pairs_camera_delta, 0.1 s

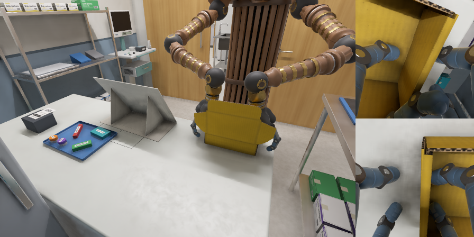R 144 69 893, -5 85 53, 34 51 -79, 68, tips 0 -43 179, 39 3 178, 1 44 179, -43 0 179. L 355 113 783, 22 88 41, 76 -42 49, 1, tips 0 45 179, 45 2 182, -5 24 112, -45 1 177. Base. Camera 549, -4 -86 -52

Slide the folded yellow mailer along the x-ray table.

R: position x=+0 y=+9 z=+8 rotation rx=+2.1 ry=-0.5 rz=+0.9 grip=-3 thumb thumb_x=+0 thumb_y=+0 thumb_z=+0 index index_x=+3 index_y=+2 index_z=+1 middle middle_x=+7 middle_y=-3 middle_z=+1 ring ring_x=+0 ring_y=+0 ring_z=+0 | L: position x=+0 y=+6 z=+2 rotation rx=+0.4 ry=+0.0 rz=-0.4 grip=-1 thumb thumb_x=+0 thumb_y=+0 thumb_z=+0 index index_x=+19 index_y=+14 index_z=+2 middle middle_x=+6 middle_y=+4 middle_z=+1 ring ring_x=+0 ring_y=+0 ring_z=+0 | base forward=+0 left=+0 turn_left=+0.0
